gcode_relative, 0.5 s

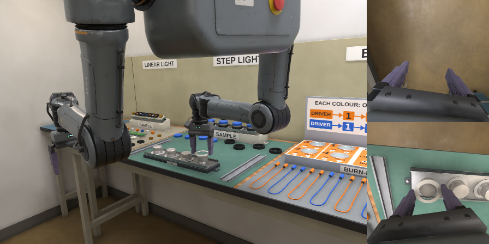R 421 -302 73, 0 0 -100, 90 43 0, 65. L 500 199 132, 0 0 -100, 0 100 0, 94. Base. Camera -436 466 450, 77 -61 -21, -63 -77 -6

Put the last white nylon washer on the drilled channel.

T1 G91 G1 X-1.0 Y-0.5 Z-9.0 A0.0 B0.0 C0.0 S60.8
